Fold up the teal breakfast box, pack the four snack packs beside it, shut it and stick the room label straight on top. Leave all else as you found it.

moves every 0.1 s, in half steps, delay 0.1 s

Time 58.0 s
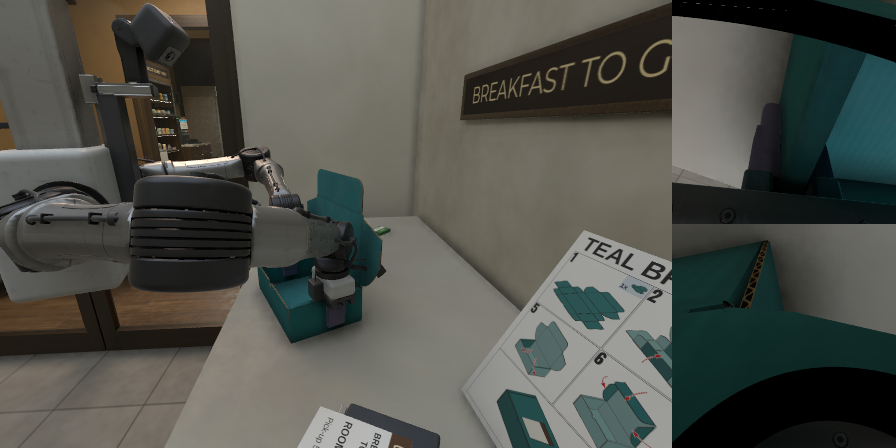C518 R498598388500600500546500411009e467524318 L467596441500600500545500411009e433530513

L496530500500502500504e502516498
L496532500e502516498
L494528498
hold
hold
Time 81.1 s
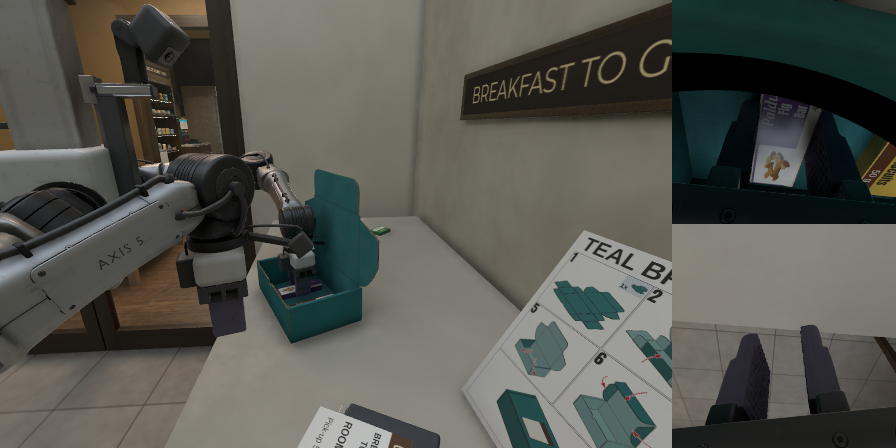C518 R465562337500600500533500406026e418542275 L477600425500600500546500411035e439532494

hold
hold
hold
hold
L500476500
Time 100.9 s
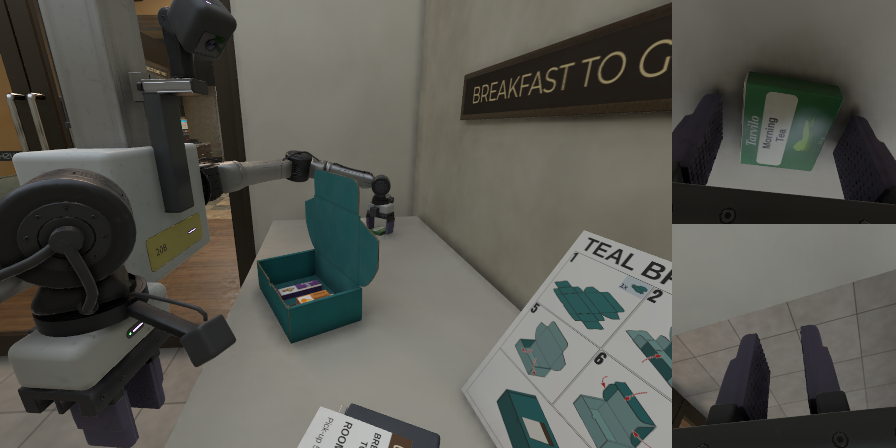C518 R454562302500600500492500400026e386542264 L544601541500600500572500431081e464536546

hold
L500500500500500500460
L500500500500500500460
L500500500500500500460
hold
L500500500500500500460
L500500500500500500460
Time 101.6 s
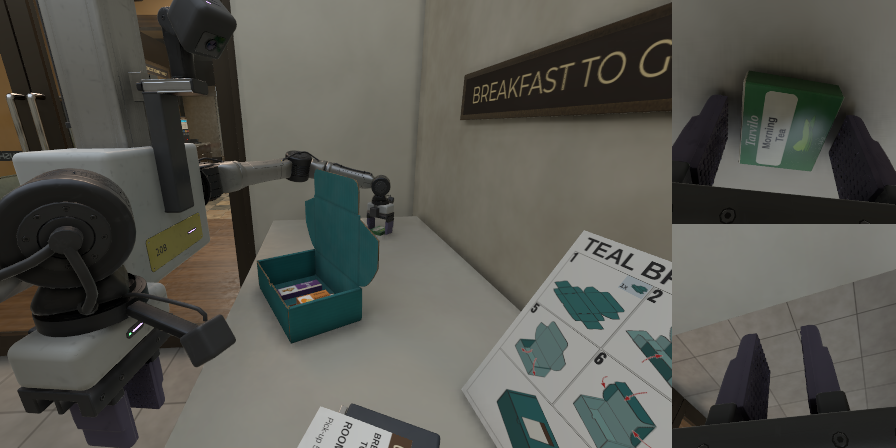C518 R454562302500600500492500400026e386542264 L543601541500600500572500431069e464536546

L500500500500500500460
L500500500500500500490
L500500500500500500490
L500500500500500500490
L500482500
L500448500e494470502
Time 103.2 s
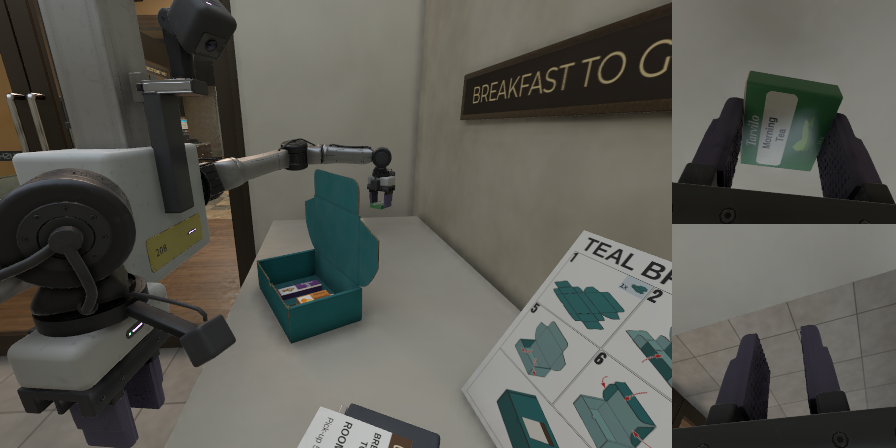C518 R454562302500600500492500400026e386542264 L543575541500600500572500431054e462526546

B487498518
B474496535
B462496550
B456497559
B456499560
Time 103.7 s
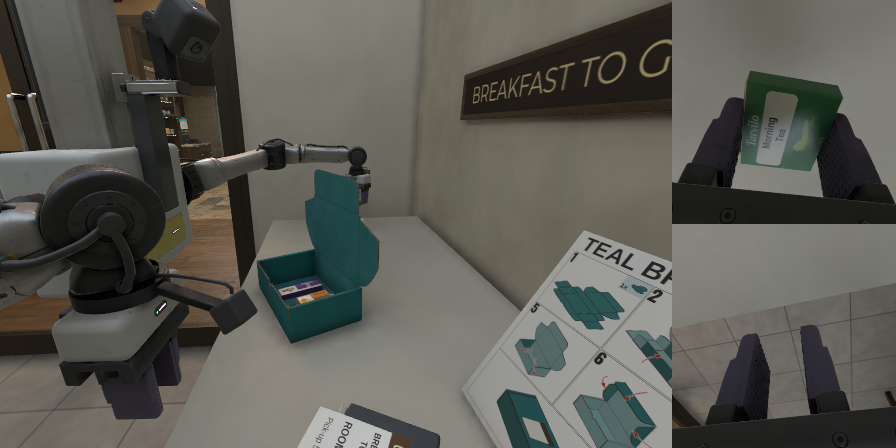C518 R455562310500600500504500400026e391542264 L516575557500600500580500440054e439526552

B460500555
B469501543
B482502526
hold
hold
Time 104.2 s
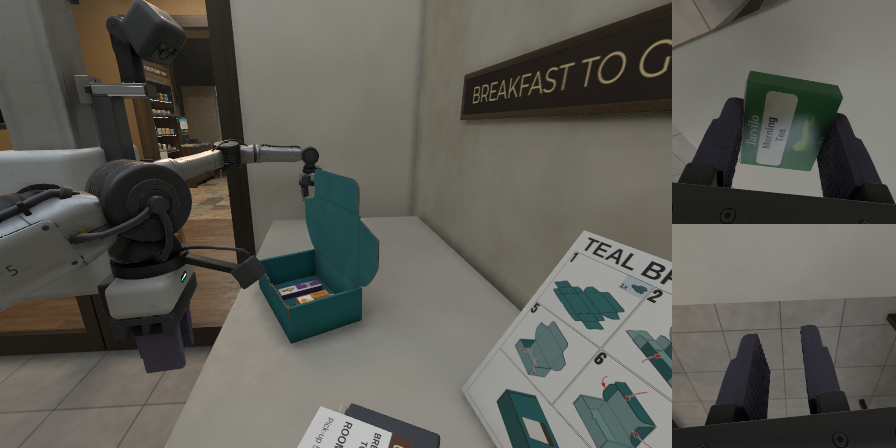C518 R453563323500600500520500402026e399542268 L473575577500600500588500453054e395526560

hold
hold
hold
hold
hold
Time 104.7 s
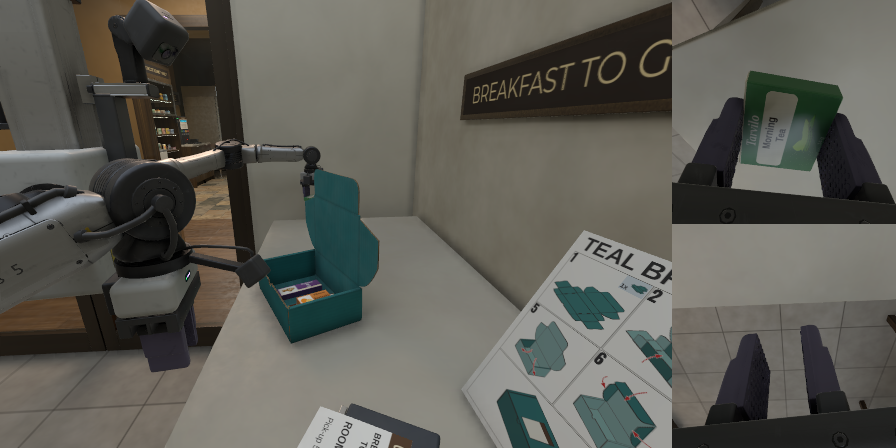C518 R454562323500600500519500402026e399542268 L475575577500600500588500453054e396526560

hold
hold
hold
L489498457500504500500
L477498412500510500500
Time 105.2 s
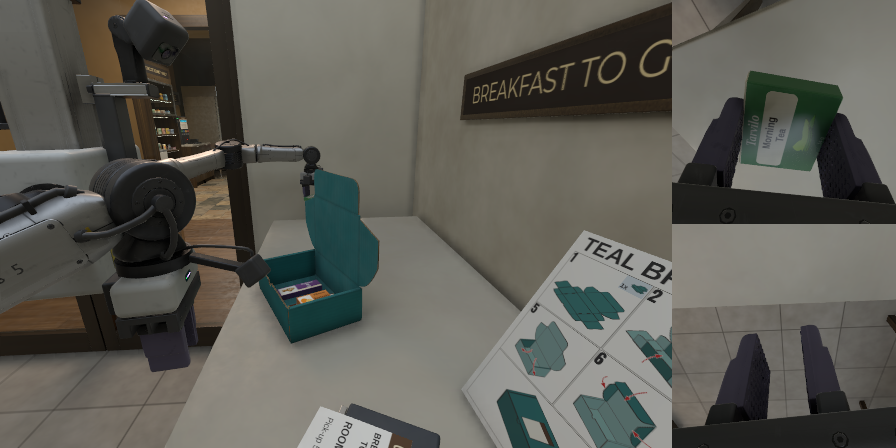C518 R454562323500600500519500402026e399542268 L475575576500600500588500453054e395526560

L471498395500512500500
L471498395498512500500
L473496396498512500500e484488504
L473496396498512502500
L471498395500512502500
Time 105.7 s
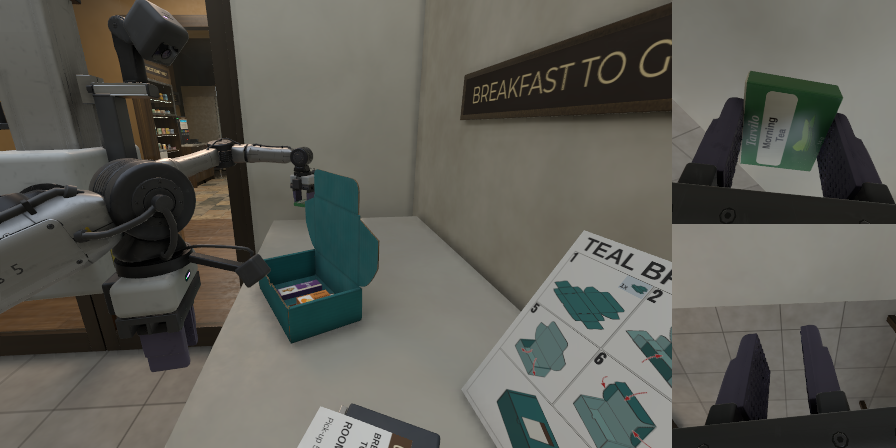C518 R454562323500600500519500402026e399542268 L468574548501600500582500443054e387525563

L471498393500512500500
L473498394498512500500
L473498396498512500500
L473498394498512500500e527484487
L473498394500510500500e532480484
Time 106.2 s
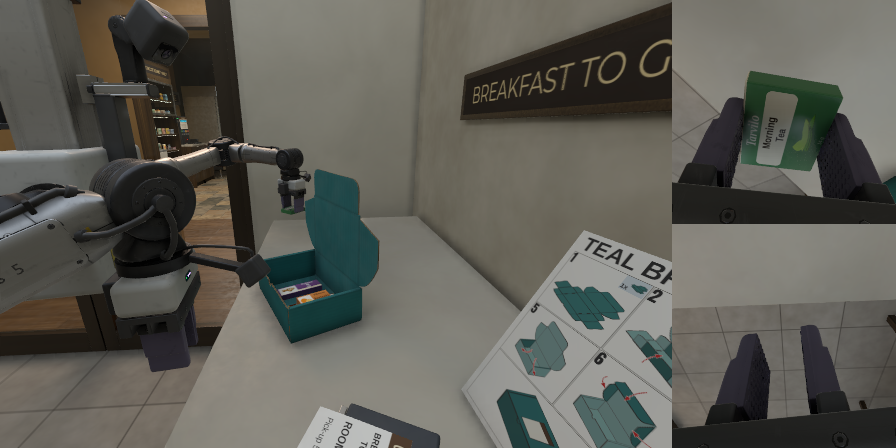C518 R454562323500600500519500402026e399542268 L460573520501600500576500435054e389523562

L473496394500510502500e542480479
L473496394498512502500e545482476
L473498394498512500500e553484469
L475498394500512500500e560480462
L483498393500512500500e569476451
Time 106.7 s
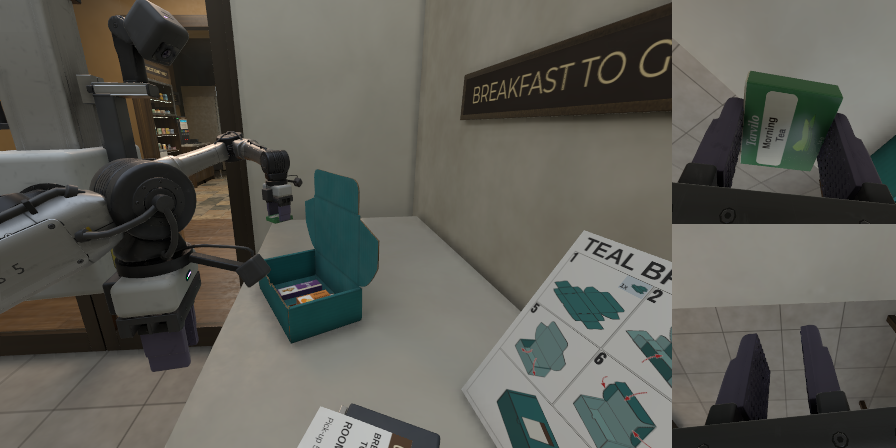C518 R454562323500600500519500402026e399542268 L452572491500600501568500427054e401518556

L495498394498512500500
L511500394498512500500
L524502396498512500500
L538504399500512500500
L549506405500512500500e572494415
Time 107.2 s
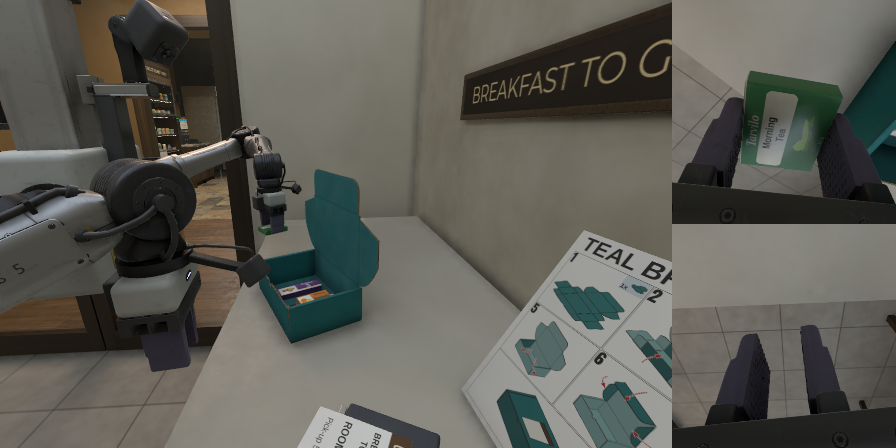C518 R454562323500600499519499402026e399542268 L454572463500600500560500420054e421513539

L553504407498512500500e564496414
L555504409498512500500
L555504407500512498500
L555508409500512498500
L550524417500510498500
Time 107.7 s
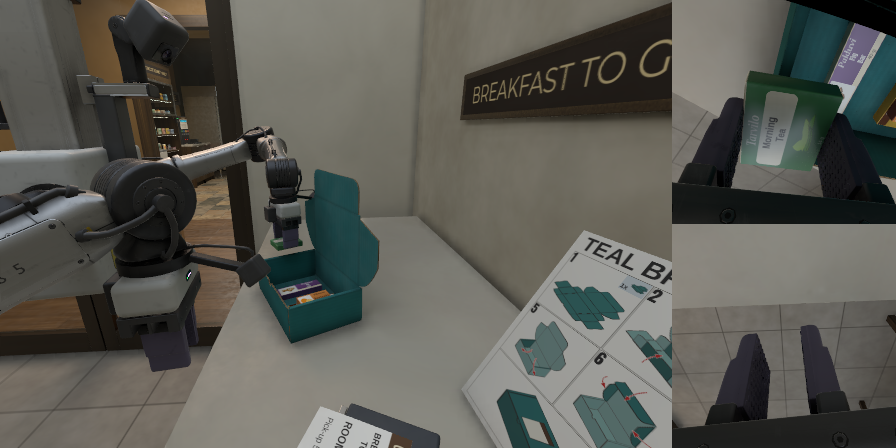C518 R454562323500600499519499402026e399542268 L469574437500600501550501414054e439514515

L544546430500510498500e533530427
L527574460e524542453
L513592488e516552480
L504576503e508542497
L500546504e504526500
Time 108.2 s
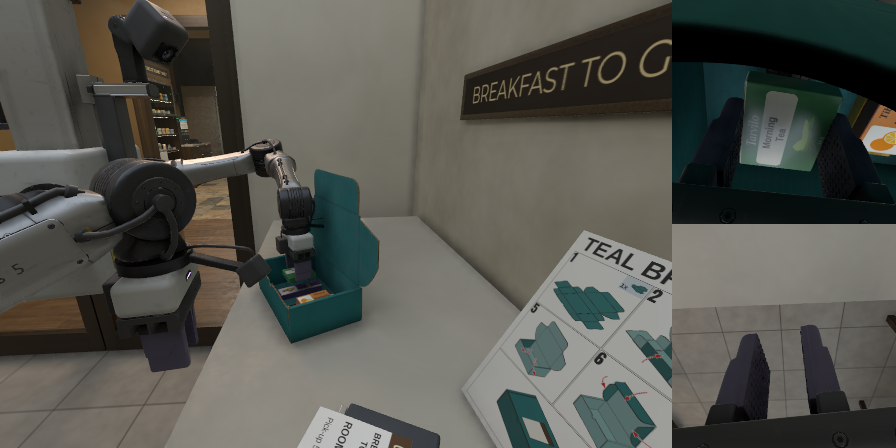C518 R454562322500600500519500402026e399542268 L476591425500600501546501411054e447524499

L500526502e502514500
L500520500e502508498
hold
hold
hold
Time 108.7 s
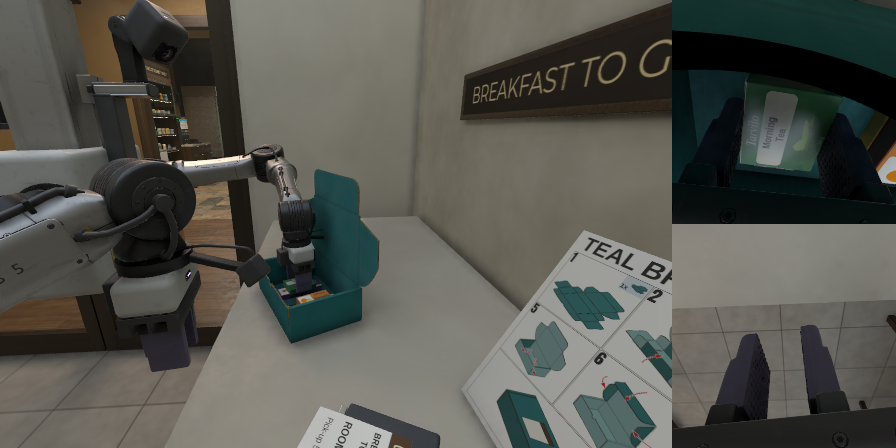C518 R454562323500600500519500402026e399542268 L476597425501600500546500411054e448528498

hold
R500500500500500500474 L502500500500500500518
hold
hold
hold
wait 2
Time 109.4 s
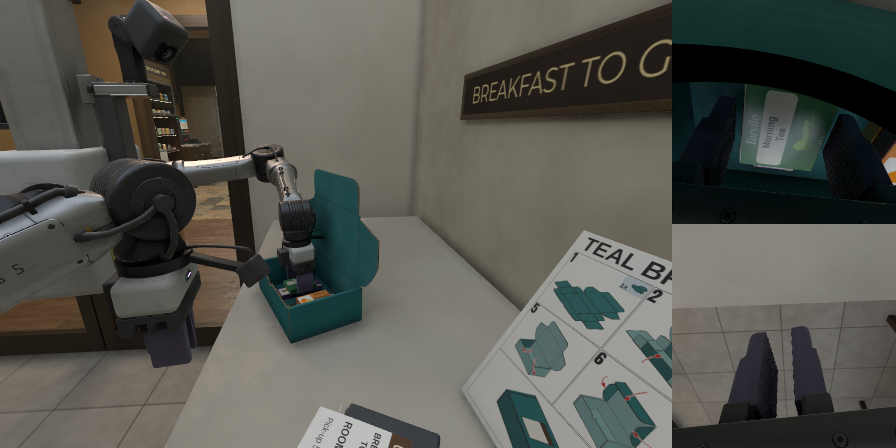C518 R454562323500600500519500402010e399542268 L477596425501600500546500411069e448528498

hold
hold
R505496505 L498494500
R522480532500496498500 L498460500
R542462561502492496500 L500422500
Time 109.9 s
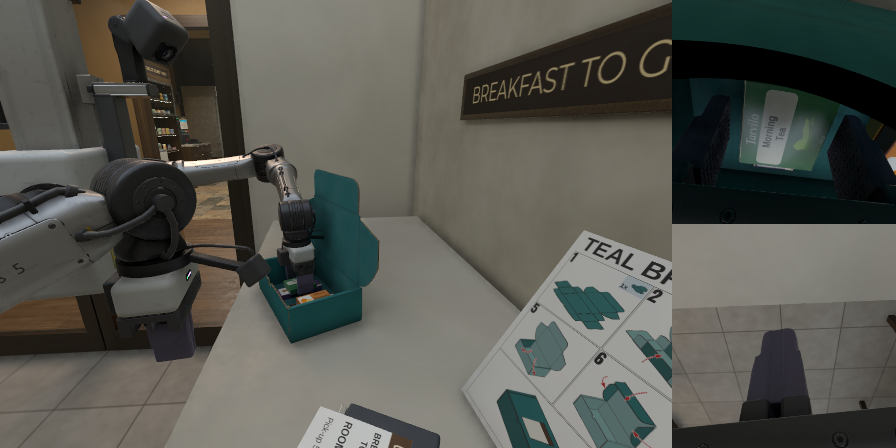C518 R454562323500600500519500402000e400542268 L476596425500600500546500411072e448527498

R554452576502490496500 L499404508
R554452578502490496500 L492410517496500498500
R550452579503492496500 L481430539487500494500e470462564
R548452579503492496500 L469450560478500489500e456478598
R550454579503490496500 L465462573474502485500e442492618
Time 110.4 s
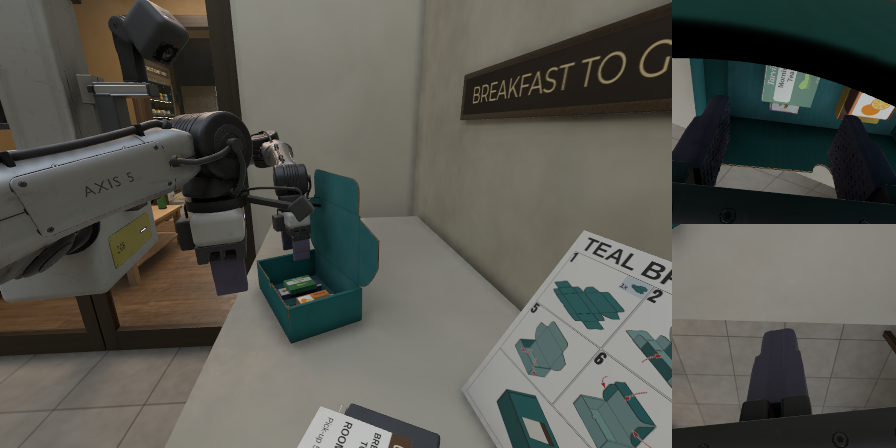C518 R468550342504600501527500404000e419521277 L474574429503600496545495411072e443516506

R552454578501490494500e557432557 L463466577474502485500e432502619
R552452576501492494500e554434562 L463468577474500485500e422510616
R552452576502492496500 L463468577472500485500e413518613
R550452577503490496500 L471468580472502483500
R550454577502490496500 L486470580474502483500
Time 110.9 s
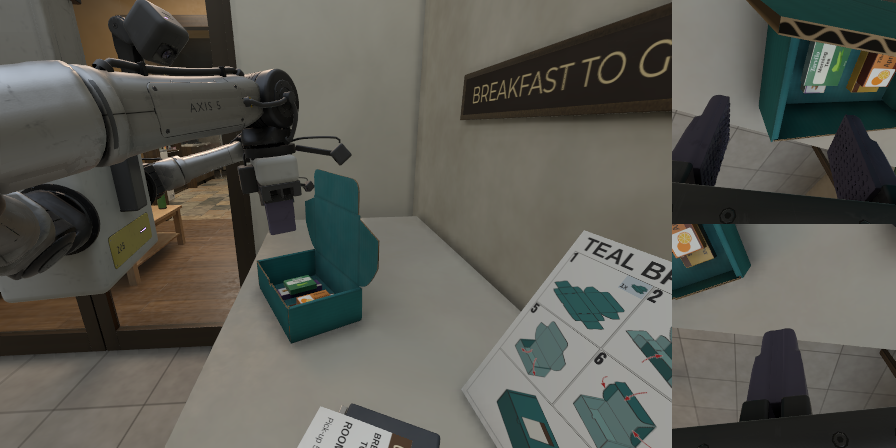C518 R482537363507600503535500406000e436503293 L464565449517594471542466416072e424517538

R552454576502490496500 L511474577472500485500
R552452576501492494500 L535476572472500485500
R552456578503492494500 L553476572472500483500
R550464583503492496500e534470582 L556478566474500483500
R545478589502494496500e533474589 L535488542485500490500
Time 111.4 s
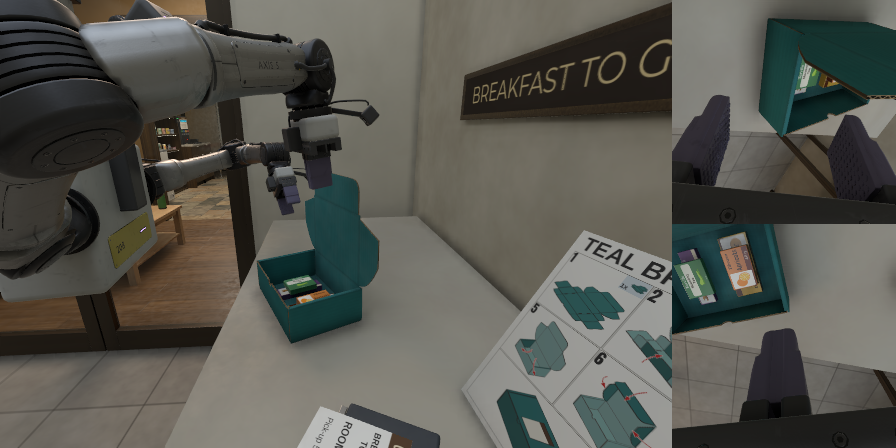C518 R496524384511599505543500410000e448493313 L469557470531580448534440428072e402527557

R539490592e535482592 L512496515
R535504590e533492589 L502500500
R532512583
R518512550
hold
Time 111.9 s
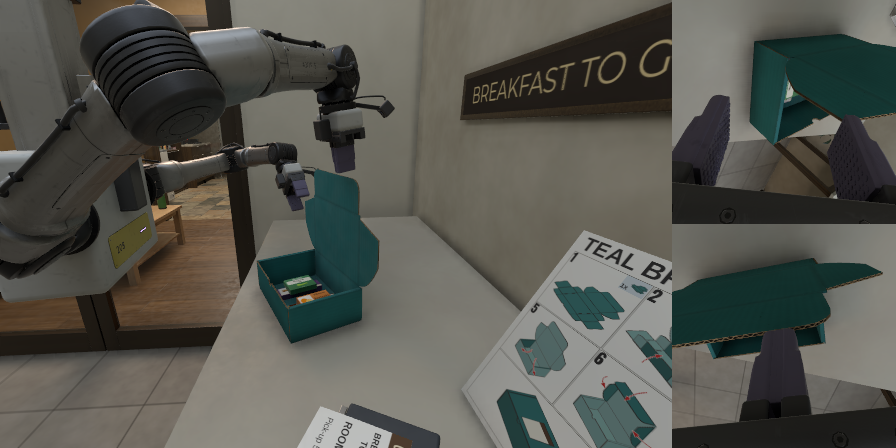C518 R506522408512599506546500411000e457489337 L474555476534574443531433432072e399530559

hold
hold
R502500500
hold
hold
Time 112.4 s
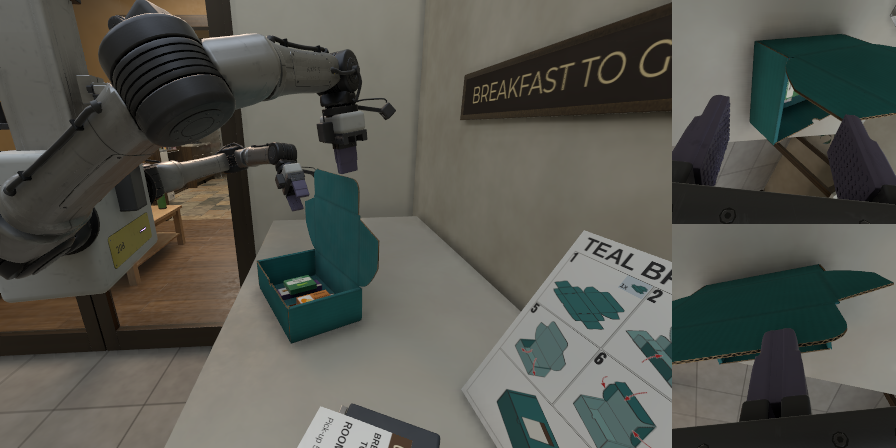C518 R507523410513599506545500411000e458490339 L474555476534574443531433432072e399530559

hold
hold
hold
R498508500 L502500500500500500460
R498516498 L502500500500500500460
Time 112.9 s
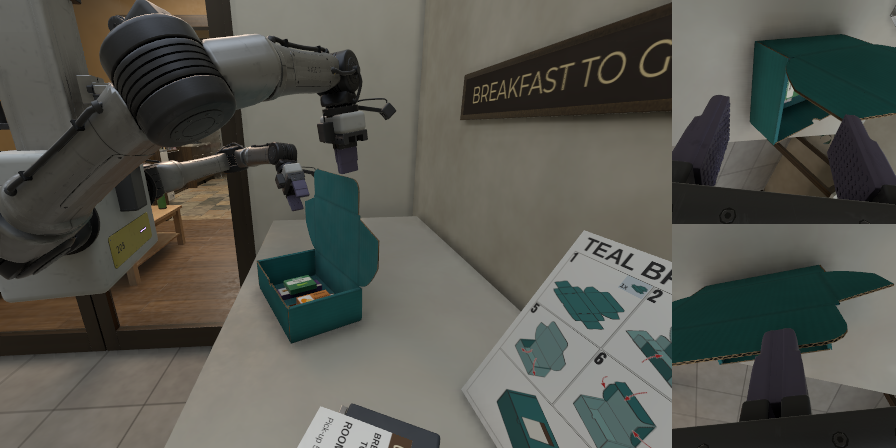C518 R507523410513599506545500411000e458490339 L474555476534574443531433432072e399530559

R498516496 L500500500500500500460
R493510495
R483506490 L500500500500500500460
R470510484 L500500500500500500460
R461514481 L498500500500500500460
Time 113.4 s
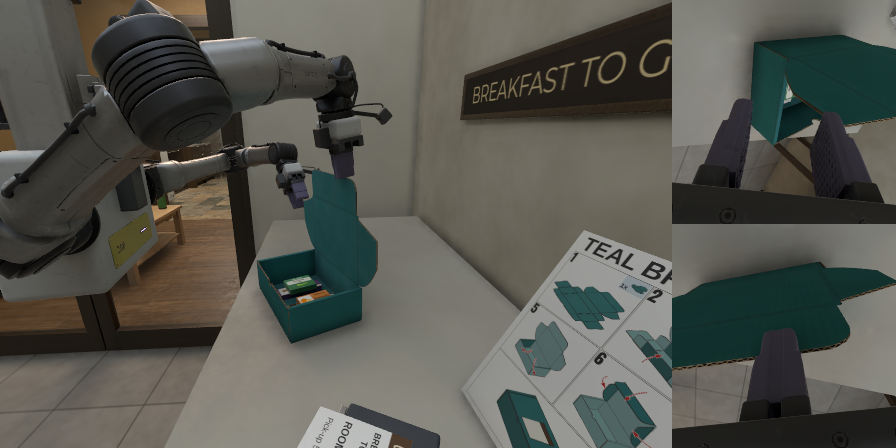C518 R504526409513599507545500411000e457490336 L474555476534574443531433432040e400530559

R459516479e486496467 L498500500500500500465
R463520480
R468524484498500504500 L498502500
R472528485497500508500
R474536487494500513500 L498500500
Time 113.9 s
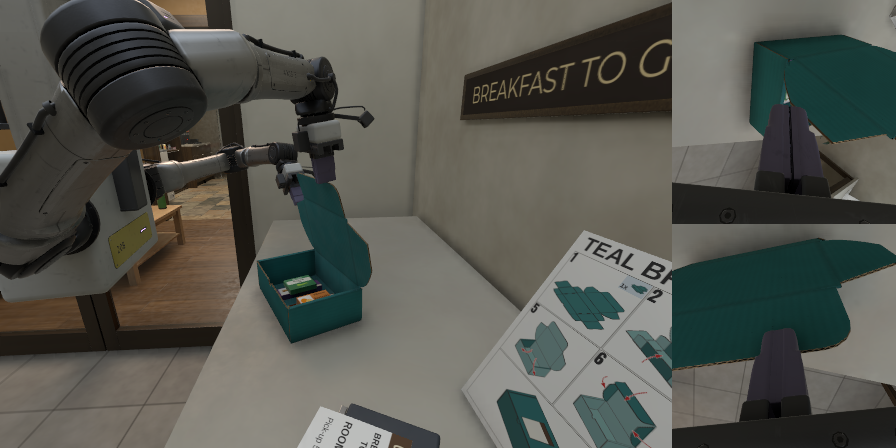C518 R495527404512599507545500411000e454490328 L474556476534574443531433432000e399530559

R476546487490500517500
R478558489488500520500
R481562490494500513500
R483562492e506518487
R489554495
